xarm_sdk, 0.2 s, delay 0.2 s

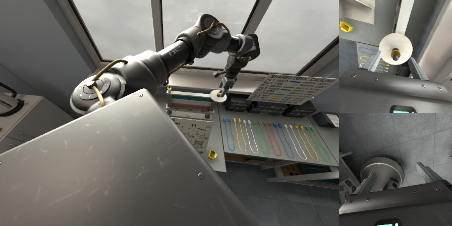R 59 -402 654, 0 0 -100, -71 -71 1, 110. L 668 293 1078, 0 0 -100, 68 74 0, 75. Base. Head 55 57. Camera 91 58 1610, 32 45 -83, 82 -58 0
right.set_servo_cartesian([59.4, -401.6, 654.0, 179.7, 0.1, -45.0])
right.set_gripper_position(850)
left.set_servo_cartesian([668.2, 293.4, 1078.1, 179.9, 0.1, 137.5])
left.set_gripper_position(581)
base.move(0.0, 0.0, 0.0)
head.move(54.9, 56.6)

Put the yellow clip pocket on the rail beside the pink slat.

right.set_servo_cartesian([59.3, -401.5, 654.0, 179.7, 0.1, -45.0])
left.set_servo_cartesian([667.3, 278.7, 1101.9, 179.8, 0.3, 136.8])
